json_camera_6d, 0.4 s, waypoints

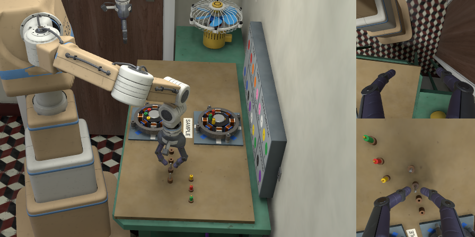R -25 149 1597, -3 75 66, -96 -21 19, 19, tips 0 -18 146, 0 18 147. L -226 -357 1998, -3 75 66, -15 -66 74, 89, tips 0 53 146, 0 -52 147. Base. Camera 2049, 3 -75 -66
{"right": {"position": [-0.025, 0.149, 1.597], "rotation": [-0.283, 0.625, -0.727, -0.958, -0.212, 0.191], "gripper": 0.019, "thumb": [0.000, -0.018, 0.146], "index": [0.000, 0.018, 0.147]}, "left": {"position": [-0.226, -0.357, 1.998], "rotation": [-0.988, 0.081, -0.133, -0.153, -0.658, 0.737], "gripper": 0.089, "thumb": [0.000, 0.053, 0.146], "index": [0.000, -0.052, 0.147]}, "base": [0.000, 0.000, 0.000]}

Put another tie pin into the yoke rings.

{"right": {"position": [-0.025, 0.149, 1.597], "rotation": [-0.283, 0.626, -0.727, -0.958, -0.212, 0.191], "gripper": 0.006, "thumb": [0.000, -0.011, 0.146], "index": [0.000, 0.011, 0.147]}, "left": {"position": [-0.226, -0.357, 1.998], "rotation": [-0.988, 0.081, -0.133, -0.153, -0.657, 0.738], "gripper": 0.089, "thumb": [0.000, 0.054, 0.146], "index": [0.000, -0.052, 0.147]}, "base": [0.000, 0.000, 0.000]}
